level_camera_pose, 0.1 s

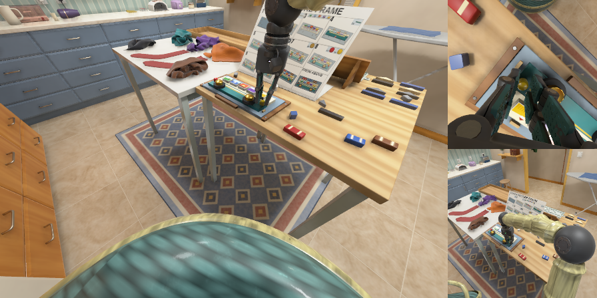R 139 261 480, 0 100 0, -92 0 39, 19. Base. Camera 1135, 0 74 67, 100 0 0
R535565370500600500408500539019 B500500500

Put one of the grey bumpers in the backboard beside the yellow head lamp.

R538561370500600499406500535019
